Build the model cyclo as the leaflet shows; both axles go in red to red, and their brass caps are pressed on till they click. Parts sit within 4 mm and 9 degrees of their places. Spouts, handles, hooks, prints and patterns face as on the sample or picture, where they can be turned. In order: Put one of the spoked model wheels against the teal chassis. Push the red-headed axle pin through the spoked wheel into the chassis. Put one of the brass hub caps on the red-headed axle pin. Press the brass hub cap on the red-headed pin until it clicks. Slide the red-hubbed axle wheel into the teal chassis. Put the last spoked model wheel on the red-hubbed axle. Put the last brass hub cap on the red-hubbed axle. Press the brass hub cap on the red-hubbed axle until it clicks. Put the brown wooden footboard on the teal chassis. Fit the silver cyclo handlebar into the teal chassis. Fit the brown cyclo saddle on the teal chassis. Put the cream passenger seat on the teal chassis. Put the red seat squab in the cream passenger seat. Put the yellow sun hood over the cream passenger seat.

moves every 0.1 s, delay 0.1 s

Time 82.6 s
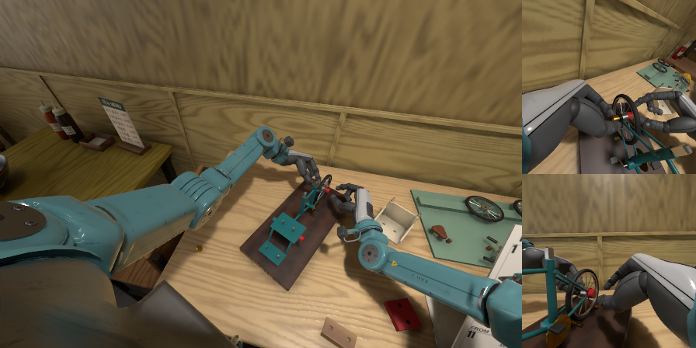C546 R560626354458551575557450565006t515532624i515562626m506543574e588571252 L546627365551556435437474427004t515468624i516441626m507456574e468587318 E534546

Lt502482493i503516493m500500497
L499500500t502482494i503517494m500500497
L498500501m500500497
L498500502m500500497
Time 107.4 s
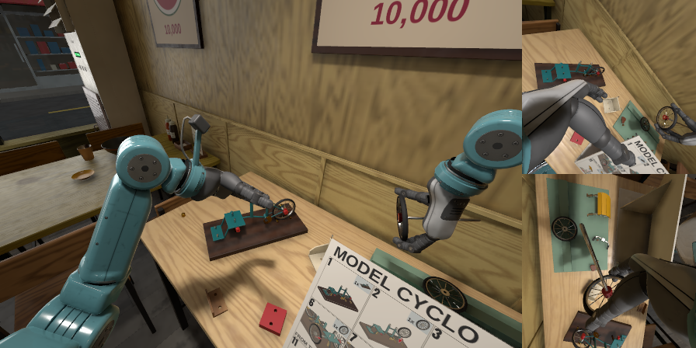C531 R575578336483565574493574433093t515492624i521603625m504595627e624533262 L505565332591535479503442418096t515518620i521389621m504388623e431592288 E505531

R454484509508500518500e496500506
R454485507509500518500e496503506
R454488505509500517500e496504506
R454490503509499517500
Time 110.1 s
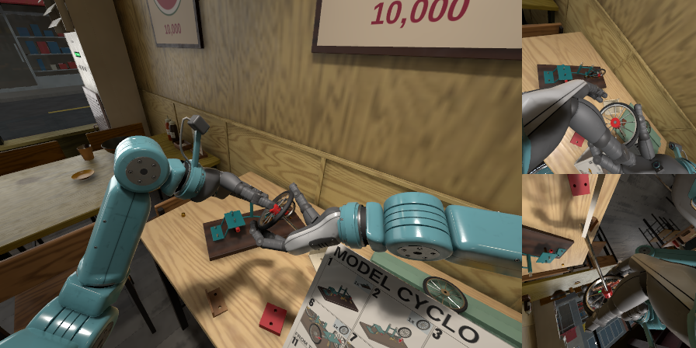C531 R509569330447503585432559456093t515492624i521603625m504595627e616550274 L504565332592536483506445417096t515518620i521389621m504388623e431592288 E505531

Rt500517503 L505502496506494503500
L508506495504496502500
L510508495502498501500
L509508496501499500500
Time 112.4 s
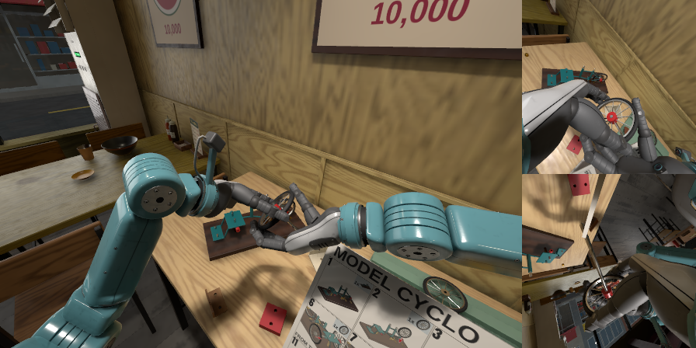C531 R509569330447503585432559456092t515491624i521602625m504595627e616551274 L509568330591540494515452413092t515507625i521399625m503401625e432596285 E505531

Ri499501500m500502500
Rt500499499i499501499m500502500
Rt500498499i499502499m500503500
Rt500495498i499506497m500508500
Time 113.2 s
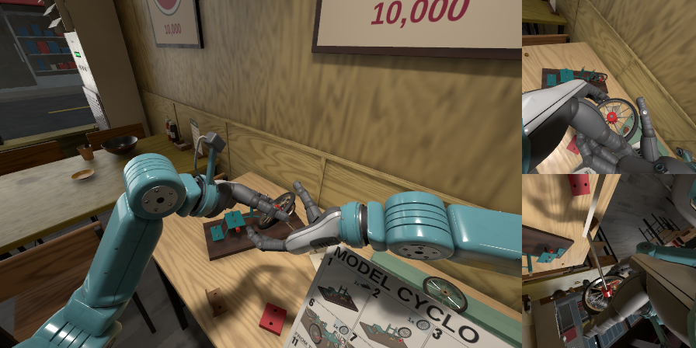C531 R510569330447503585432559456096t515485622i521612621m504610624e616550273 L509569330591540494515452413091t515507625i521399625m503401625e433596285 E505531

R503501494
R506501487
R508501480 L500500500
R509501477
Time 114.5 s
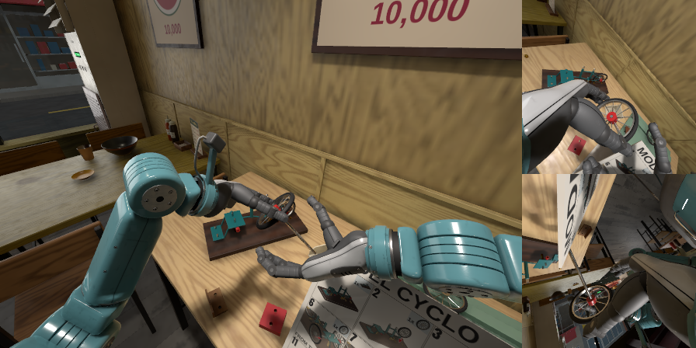C531 R514569319447503585432559456096t515484621i521610622m504610623e622552266 L508569330590542493514454412091t515507625i521399625m503401625e432595285 E505531

L493506505508509511500
L493506505509510512500
L493506504509510513500
L493506504509510513500
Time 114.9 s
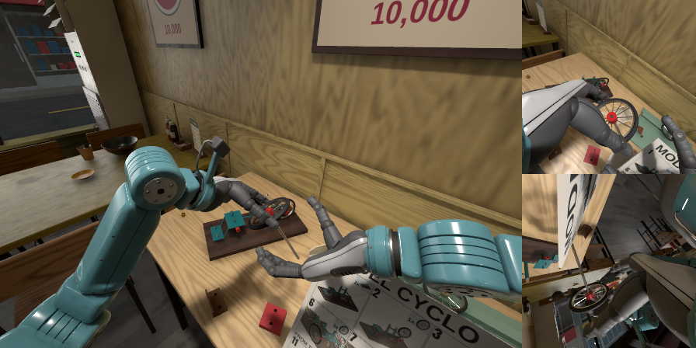C531 R514569319447503585432559456096t515484621i521610622m504610623e622552266 L505572332581557488509466406091t515507625i521399625m503401625e428592287 E505531

L494507504510510513500
L494507503510510513500t500480503m501505501
L495507503510510513500
L495507503510510513500
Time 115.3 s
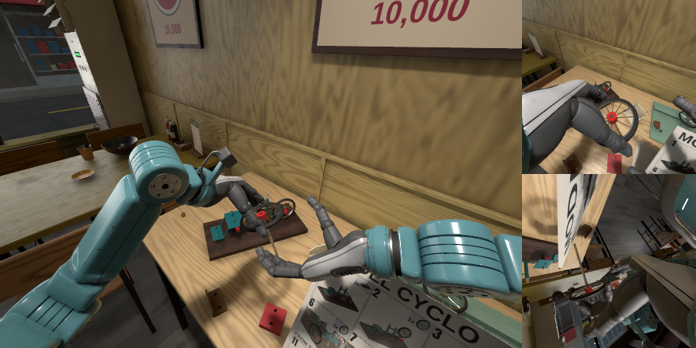C531 R514569319447503585432559456096t515484621i521610622m504610623e622552266 L502576333566574486500481402092t515507625i521399625m504401626e424587290 E505531

L495507503511510513500
L496508502511510512500
L497509502511510512500
L497509502511509513500
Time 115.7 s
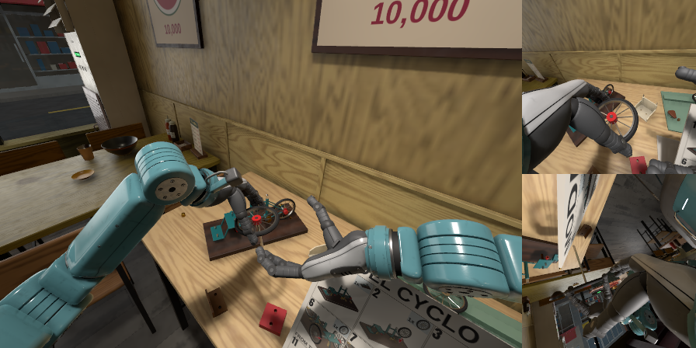C531 R514569319447503585432559456096t515484621i521610622m504610623e622552266 L499580335549587490487496401092t515507625i521399625m504401626e421584291 E505531

L497509502511509513500
L498509502511509512500
L498510501510510512500
L498511501510509513500
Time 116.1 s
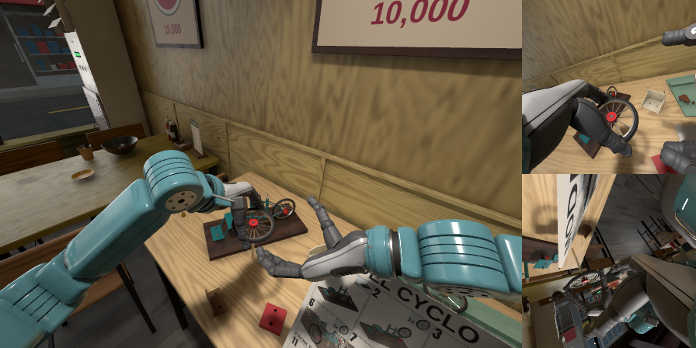C531 R514569319447503585432559456096t515484621i521610622m504610623e622552266 L498584336531595500474508404092t515507625i521399625m504401626e419582292 E505531

L498512502511509513500
L499513502512509512500
L499514501511509512500
L499514501511509513500t502480503i498514503
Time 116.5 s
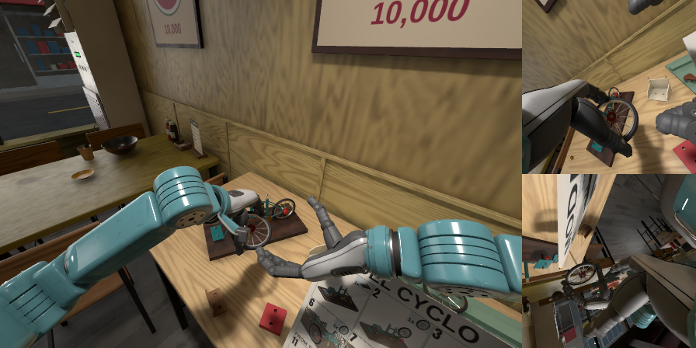C531 R514569319447503585432559456096t515484621i521610622m504610623e622552266 L496590337514598512459517411092t515507625i521399625m504401626e417581292 E505531

L499515502511509513500
L499516502511509513500
L499517502511508513500
L500517502511508513500
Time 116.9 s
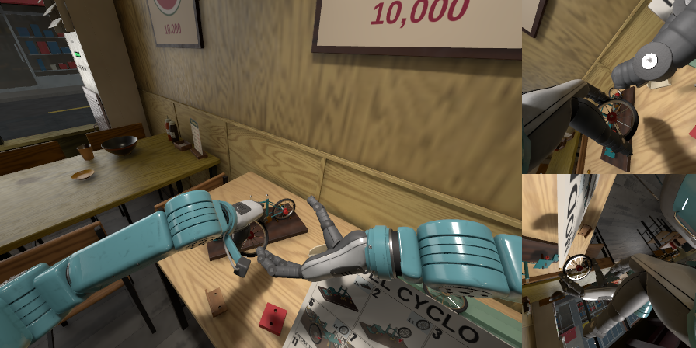C531 R514569319447503585432559456096t515484621i521610622m504610623e622552266 L495596339497596528444521420092t516507625i521398625m504401626e416581291 E505531

L500518502511509513500
L500519502512509512500
L500520502512508512500
L500521502511508513500e498501498
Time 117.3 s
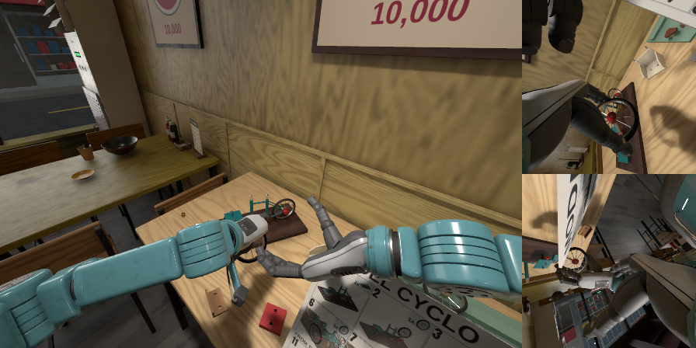C531 R514569319447503585432559456096t515484621i521610622m504610623e622552266 L495604340484588545430522432092t516507625i521398625m504401626e415582290 E505531

L500521503511508513500
L500522503511508513500
L500524502511508513500
L500523503511508513500t499481503i499516503
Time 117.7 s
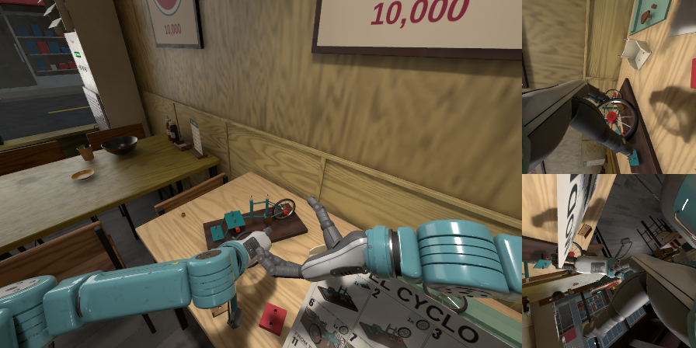C531 R514570319447503585432559456096t515484621i521610622m504610623e622552266 L494613342474575561419518444092t516507625i521398625m504401626e415584289 E505531

L500524504511508513500
L501526504511508514500
L501527504512508514500
L500525504511507513500
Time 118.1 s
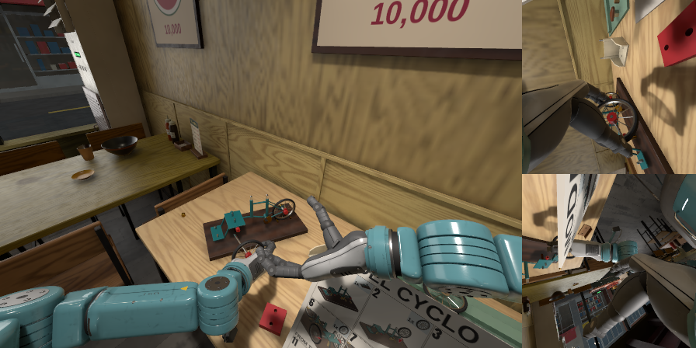C531 R514570319447503585432559456096t515484621i521610622m504610623e622552266 L494623344469558575410508457092t515507624i521399626m504401626e416587287 E505531

L500524503510507511500e504505498
L500518503507505508500
L500512502505503506500
L500506501
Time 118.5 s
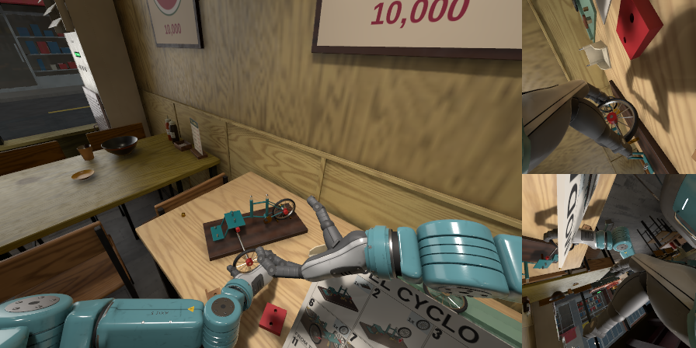C531 R514570319447503585432559456096t515484621i521610622m504610623e622552266 L494631346468543585406500465092t515507624i521399626m504401626e417590285 E505531

hold
L500500500
hold
L500500500500501500500
L500500501501502501500
L500500502502502501500
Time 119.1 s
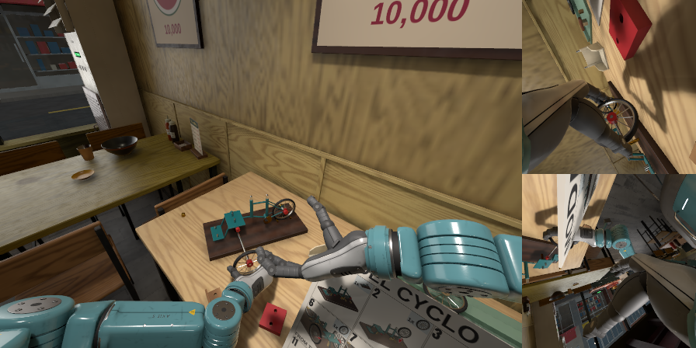C531 R514570319447503585432559456096t515484621i521610622m504610623e622552266 L494632346469541586406499467092t515507624i521399626m504401626e418590285 E505531

L499500504502501501500
L498500504
L498500505
L499500505
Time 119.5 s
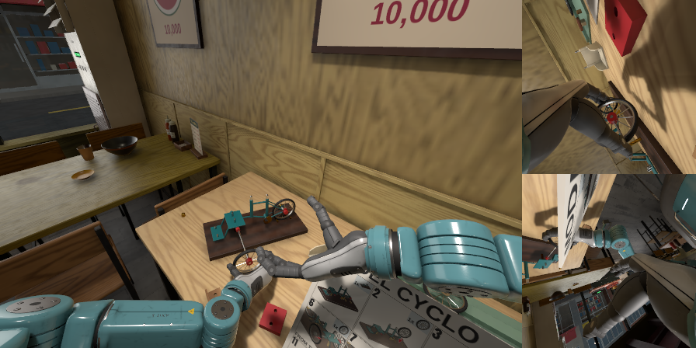C531 R514570319447503585432559456096t515484621i521610622m504610623e622552266 L494632348470539587405498468092t515507624i521399626m504401626e418590285 E505531

L499500504
L499500504
L498500504
L499500503
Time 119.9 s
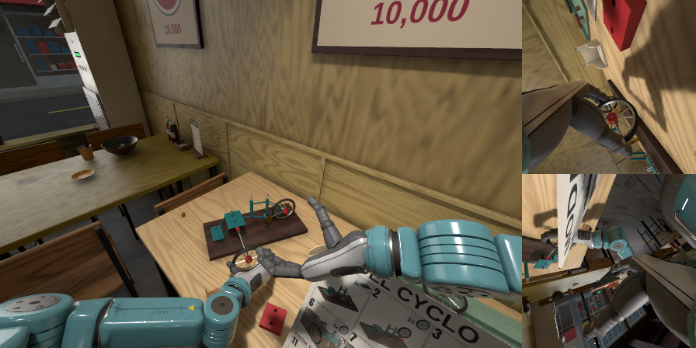C531 R514570319447503585432559456096t515484621i521610622m504610623e622552266 L493632350470539587405498468092t515508624i521399626m504401626e418590286 E505531

L499500502
L500499501
hold
hold
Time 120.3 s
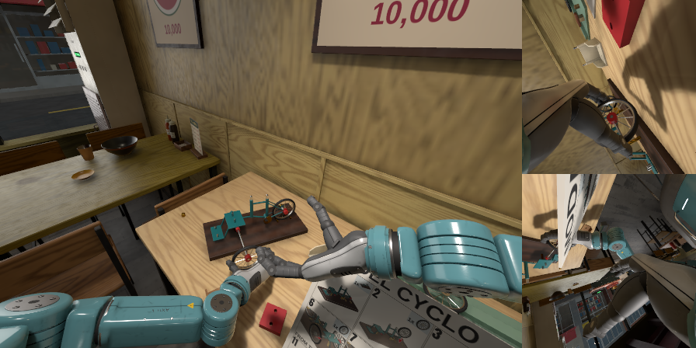C531 R514570319447503585432559456096t515484621i521610622m504610623e622552266 L493632351470539587405498468092t515508624i521399626m504401626e417589286 E505531

L498500506
L495500513
L494500517
L494500518
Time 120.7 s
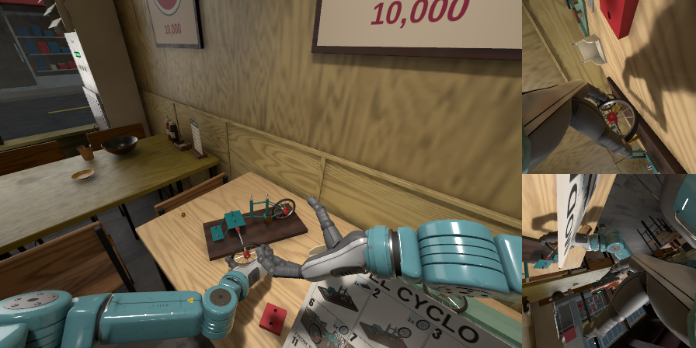C531 R514570319447503585432559456096t515484621i521610622m504610623e622552266 L492632354470539587405498468092t515508624i521399626m504401626e417589286 E505531

L493500519
L493500519t501479503i499514502m501504500
L493500518e500493505
L494500518e501492506
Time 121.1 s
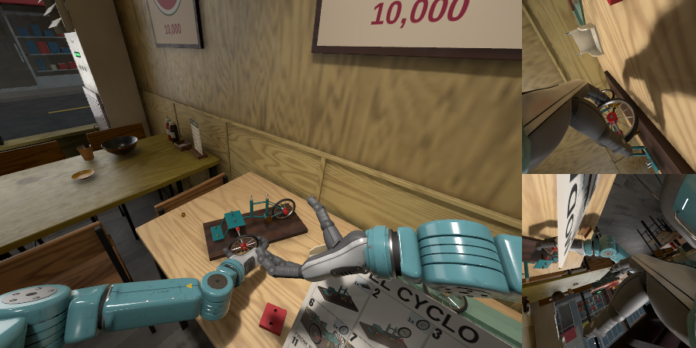C531 R514570319447503585432559456096t515484621i521610622m504610623e622552266 L489632362469539587405498468092t515507625i521399626m504401626e417587287 E505531

L494500519500501500500
L494500518
L494499516
L495499514
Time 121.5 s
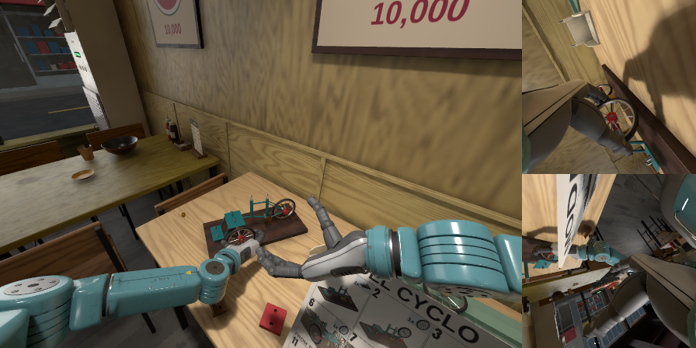C531 R514570319447503585432559456096t515484621i521610622m504610623e622552266 L486632370470539587405498468091t516507625i521399625m504401626e418585290 E505531

L497500511
L497500509
L498500507
L498500506
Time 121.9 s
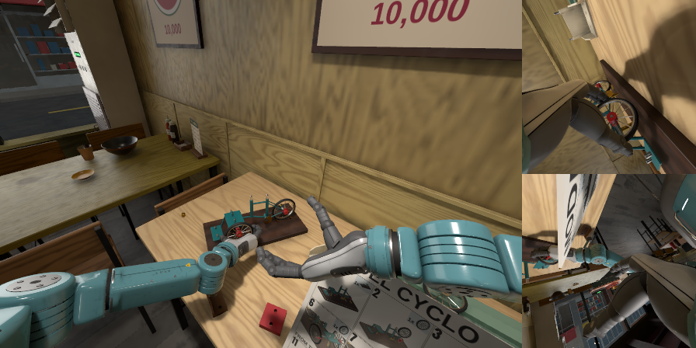C531 R514570319447503585432559456096t515484621i521610622m504610623e622552266 L484632374470538587405498468091t516507625i521399625m504401626e419584290 E505531

L499500504
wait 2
Lt499486502i500510502m500504500
Lt500495501i500503501m500501500
Lt500501500i500499500m500499500
Lt500501500i500499500m500498500
Lt500501500i500499500m500498500
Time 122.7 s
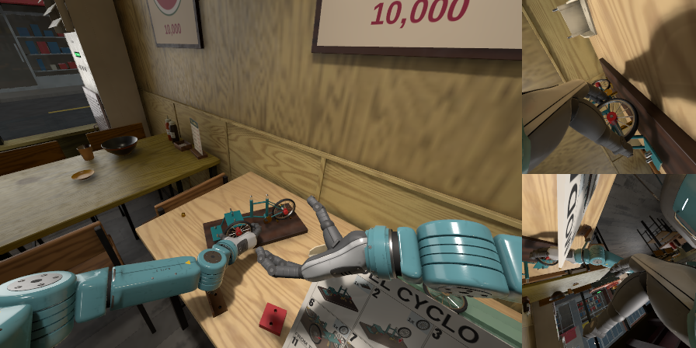C531 R514570319447503585432559456096t515484621i521610622m504610623e622552266 L484632376470539587405498468095t516509624i521397625m504400626e419583291 E505531

Lt500501500i500498500m500497500
Lt500502499i500497499m500496500
Lt500502499
hold
Lm500498500
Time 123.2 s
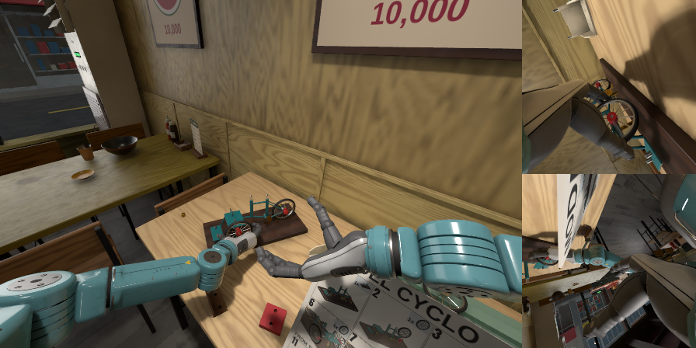C531 R514570319447503585432559456096t515484621i521610622m504610623e622552266 L484632376470539587405498469096t516512623i521395624m504396626e419583291 E505531

hold
Lt499500500m500498499
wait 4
Li500499500
Lt500503499i500497499m501497499
hold
Li500498499m500498499
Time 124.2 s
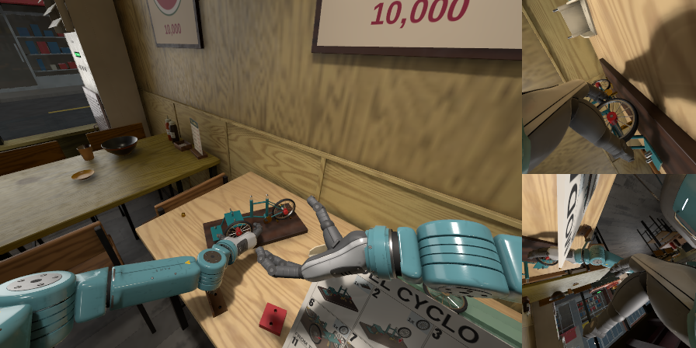C531 R514570319447503585432559456096t515484621i521610622m504610623e622552266 L484632376470539587405498469096t515513622i521393624m504392625e419583291 E505531

Li500499499
hold
L500499499
L502497494
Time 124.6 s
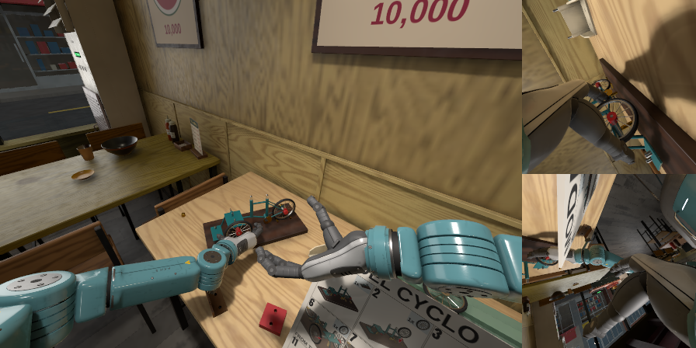C531 R514570319447503585432559456096t515484621i521610622m504610623e622552266 L484632376470539587405498469096t515515622i521395624m504391624e419583291 E505531

L504495489
L505493483
L506492480
L506492480
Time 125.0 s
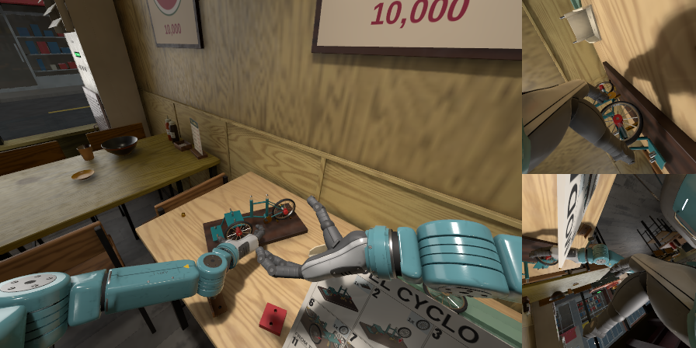C531 R514570319447503585432559456096t515484621i521610622m504610623e622552266 L485630370470539587405498469096t515515622i521395625m504391624e417583290 E505531

L506493484
L503496491
Le500497502
hold
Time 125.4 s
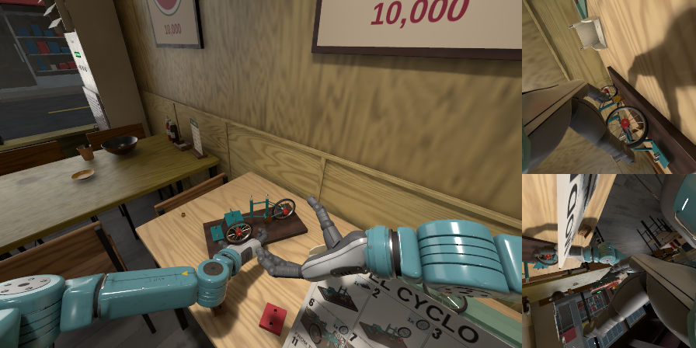C531 R514570319447503585432559456096t515484621i521610622m504610623e622552266 L487628365470539587405498469096t515515622i521395625m504391624e415584289 E505531

hold
R500494500 L498496501499498497500t500501499i500495497m500499499
R500486500 L495491502497496495500t500503498i500492496m500497498
R500478500 L490486503495494492500
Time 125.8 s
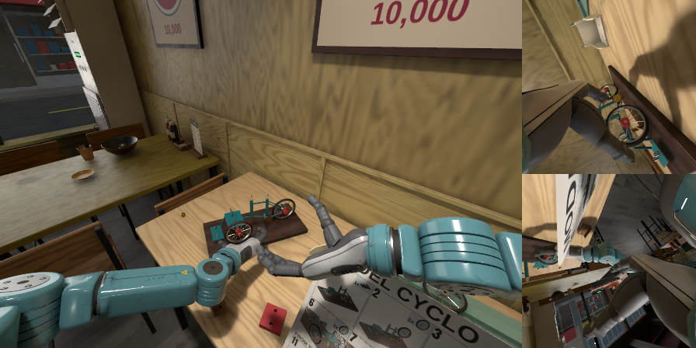C531 R514568319447503585432559456096t515484621i521610622m504610623e622552266 L487626365470540586406500467096t515515622i521395624m504391623e415583290 E505531

R500474500 L488482504494492489500t500502499
R500477500 L485480505493490487500
R500484500 L485480506492489486500
R500492500 L484481506492489486500
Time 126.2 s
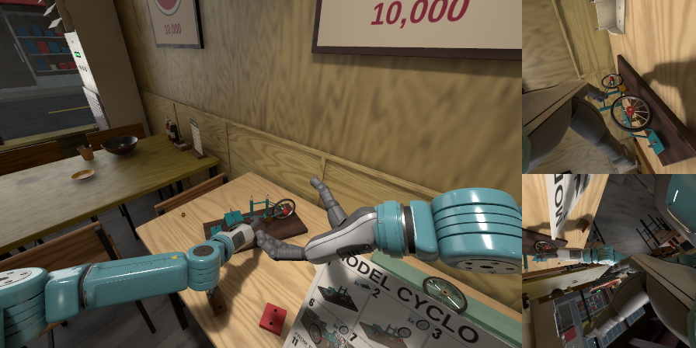C531 R515558319447503585433559456096t515484621i521610622m504610623e622546267 L481619366467553578412512455096t515518620i521392623m504388622e411580289 E505531

L484482505492490487500
L484483505492490487500
L484483506492489487500
L484485506492489486500e491489501
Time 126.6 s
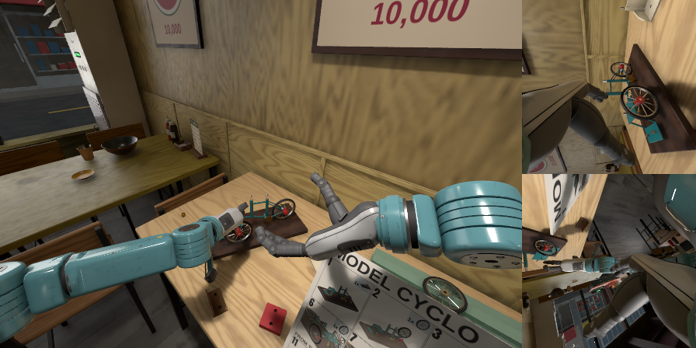C531 R514557319447503585433559456096t515484621i521610622m504610623e622544267 L474613368468569565423522440096t515518620i521392623m504388622e407577289 E505531

L484486506492489486500e491489500
L483487506492489487500
L483487505492490487500
L483489505492490487500
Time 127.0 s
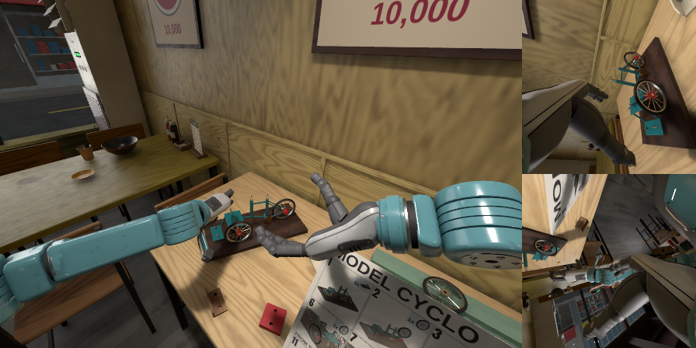C531 R514557319447503585433559456096t515484621i521610622m504610623e622544267 L468607370474582552439528426096t515518620i521391623m504388622e403572289 E505531

L483490506492489487500
L483491506492489486500
L483491506492490486500
L483492506492490487500
